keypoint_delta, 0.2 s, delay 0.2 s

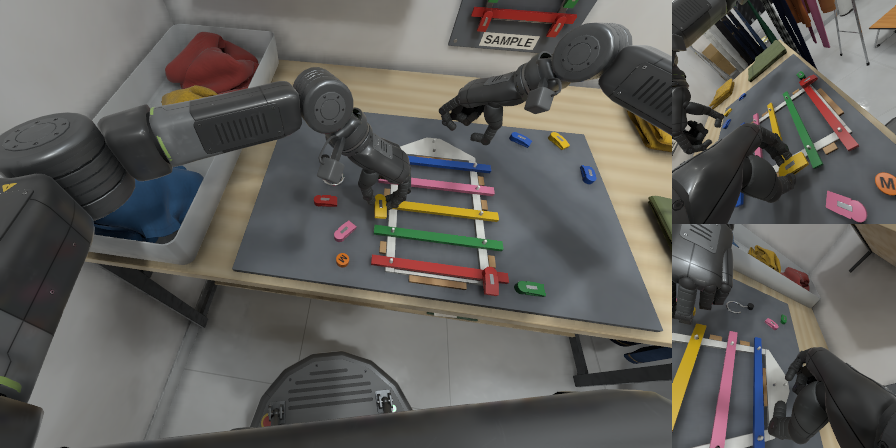R 254 418 461, 0 100 0, -78 0 63, 18, tips 17 23 106, 17 70 108, 6 43 74, -10 40 66, -22 39 60. L 85 452 326, -1 100 -1, -100 0 6, 15, tips 15 -33 124, 23 -64 125, 6 -63 125, -10 -41 57, -22 -42 51. Base. Head -5 54. Camera 522, 0 86 52, 100 -1 0

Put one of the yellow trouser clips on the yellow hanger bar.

R500500500t500500500i500500500m500500499r500500499l500500499 L535511515515500502485500500t501485495i499508497m499509496r500499499l500500500 B500500500 E500500
